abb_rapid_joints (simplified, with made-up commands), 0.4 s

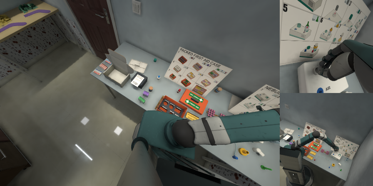R joints 67 46 95 5 0, 322 -571 123, -2 4 -100, 39 -92 -4, 7, tips 15 35 124, 24 54 125, 6 59 125. Torso joints 694. Base. Camera -4 190 822, 39 12 -92, 29 -96 0
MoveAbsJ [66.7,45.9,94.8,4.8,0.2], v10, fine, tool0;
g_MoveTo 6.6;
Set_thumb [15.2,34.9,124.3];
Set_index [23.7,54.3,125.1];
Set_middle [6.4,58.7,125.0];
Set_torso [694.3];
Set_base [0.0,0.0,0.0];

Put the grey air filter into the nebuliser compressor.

MoveAbsJ [66.8,46.4,94.7,4.1,0.0], v10, fine, tool0;
g_MoveTo 0.0;
Set_thumb [15.3,47.1,120.3];
Set_index [22.5,49.4,123.2];
Set_middle [6.0,50.9,121.3];
